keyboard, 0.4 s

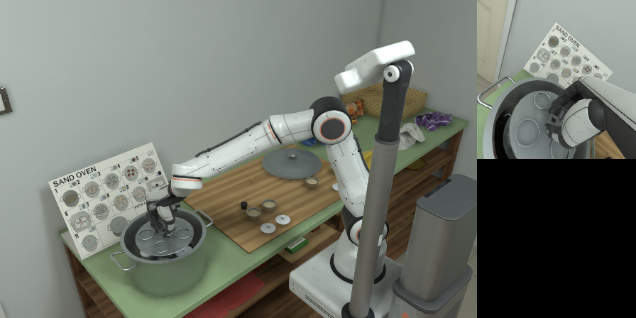R -261 924 1113, 1 100 1, -67 0 74, 20, tips 21 46 176, 34 87 178, 9 88 177, -15 61 80, -31 59 72. Base. Camera 1110, -1 51 86, 100 2 0

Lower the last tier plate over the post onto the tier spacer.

> f1 w1 x15
